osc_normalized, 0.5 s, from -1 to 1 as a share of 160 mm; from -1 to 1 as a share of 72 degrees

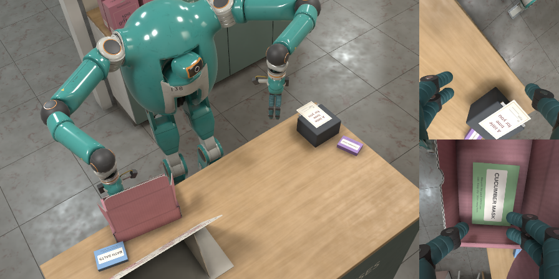R 514 -417 114, 0 0 -100, 100 5 0, 48, tips 0 -35 146, 12 30 147, -12 30 147. L 437 221 166, 0 0 -100, -81 58 0, 92, tips 0 56 145, 12 -54 147, -12 -54 147. Base. Camera 1451 -442 1459, -59 23 -77, 45 89 -8

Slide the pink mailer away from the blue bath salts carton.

[-0.197, 0.070, 0.009, 0.000, 0.000, -0.034, 0.38, 0.000, -0.001, -0.002, 0.000, -0.002, -0.003, 0.000, 0.005, -0.003, 0.000, 0.000, 0.000, 0.000, 0.000, 0.000, -0.47, 0.000, 0.000, 0.000, 0.000, 0.000, 0.000, 0.000, 0.000, 0.000, 0.000, 0.000, 0.000]
